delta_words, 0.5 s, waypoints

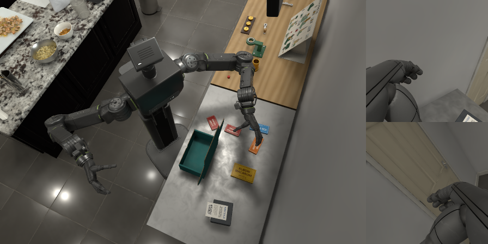R -356 925 216, 97 20 -16, -19 15 -97, 81, tips 13 -10 103, 18 89 104, 3 90 105, -11 90 102, -24 88 86. L 197 1117 439, -43 67 -60, -77 7 63, 81, tips 13 21 97, 18 -100 98, 3 -101 98, -11 -101 96, -23 -97 79. Base. Camera 1549, -8 90 43, 100 9 0

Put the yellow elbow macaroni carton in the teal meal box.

R right 0 tipaway 0 L left 1 down 132 near 30 tipaway 21 cw 22 tipright 28t500500501i500501500m500501501r500500500l500498499 B501499500
